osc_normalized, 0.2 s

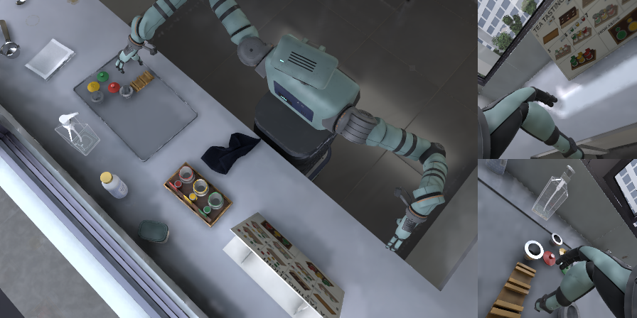R 411 -601 92, 0 1 -100, 94 -35 0, 66, tips 13 0 105, 18 79 105, 3 79 106. L 253 562 145, 0 -1 -100, -94 -34 0, 81, tips 13 10 103, 18 -89 104, 3 -89 105. Base. Camera 781 306 1479, -26 -22 -94, -68 73 2

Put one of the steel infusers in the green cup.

[-0.097, -0.283, -0.002, 0.000, 0.000, 0.000, -0.65, 0.000, 0.000, 0.000, 0.000, 0.000, 0.000, 0.000, 0.000, 0.000, 0.001, -0.002, 0.001, 0.000, 0.000, 0.000, -1.00, 0.000, 0.000, 0.000, 0.000, 0.000, 0.000, 0.000, 0.000, 0.000, 0.000, 0.000, 0.000]
